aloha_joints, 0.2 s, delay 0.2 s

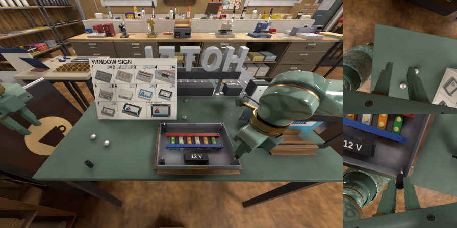R joints 122 59 -105 137 -112 101 15, 360 -223 115, 0 0 -100, 50 -87 0, 15. L joints 147 82 -123 112 144 -125 159, 407 439 175, 0 1 -100, 100 -5 0, 26. Torso joints 261. Base. Head 0 44. Camera 180 0 450, 72 0 -69, 0 -100 0
[2.571, 1.437, -2.142, 1.949, 2.510, -2.182, 2.784, 0.24, 2.122, 1.033, -1.833, 2.394, -1.960, 1.768, 0.260, 0.13, 0.261, 0.000, 0.000, 0.000, 0.001, 0.768]

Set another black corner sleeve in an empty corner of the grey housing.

[2.571, 1.437, -2.142, 1.949, 2.509, -2.183, 2.784, 0.24, 2.117, 1.042, -1.843, 2.397, -1.973, 1.765, 0.255, 0.00, 0.261, 0.000, 0.000, 0.000, 0.001, 0.768]
